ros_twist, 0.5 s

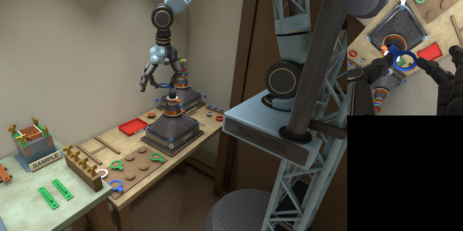R 490 239 309, 10 -7 -99, 59 81 0, 46, tips 0 -36 176, 30 94 176, 0 33 178, -30 98 175. Camera -208 834 646, 64 -60 -48, -69 -73 -1

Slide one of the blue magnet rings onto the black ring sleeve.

twist: {linear: {x: 0.018, y: -0.107, z: -0.013}, angular: {x: 0.00, y: 0.00, z: 0.00}}
gripper: {position: 0.031}
thumb: {thumb_x: 0.000, thumb_y: 0.000, thumb_z: 0.000}
index: {index_x: 0.000, index_y: 0.000, index_z: 0.000}
middle: {middle_x: 0.000, middle_y: 0.000, middle_z: 0.000}
ring: {ring_x: 0.000, ring_y: 0.000, ring_z: 0.000}
